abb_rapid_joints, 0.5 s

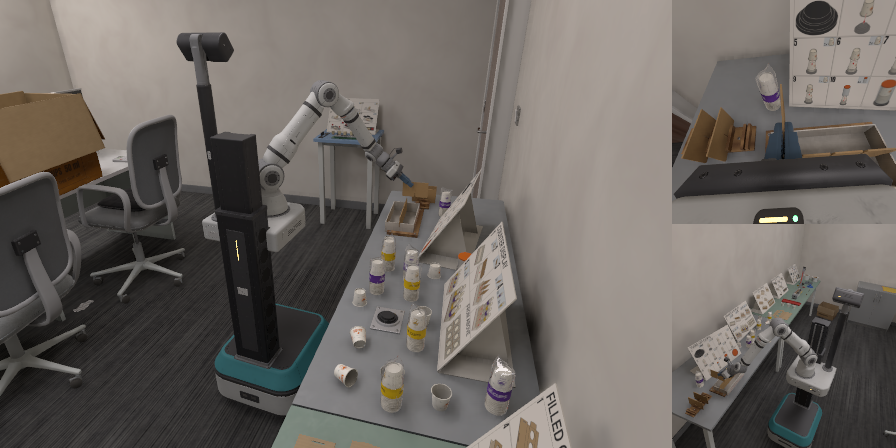R joints 42 36 108 -102 33 -46, 458 -516 938, 7 -78 -62, -100 -9 -1, 2. Torso joints 485. Base. Camera -1352 -864 1606, 84 33 -43, 37 -93 -1
MoveAbsJ [41.8,36.2,108.3,-101.7,33.1,-45.9], vmax, fine, tool0;
g_MoveTo 2.3;
Set_torso [484.9];
Set_base [0.0,0.0,0.0];

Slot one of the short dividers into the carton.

MoveAbsJ [50.0,27.8,125.6,-122.9,32.5,-29.1], vmax, fine, tool0;
g_MoveTo 0.0;
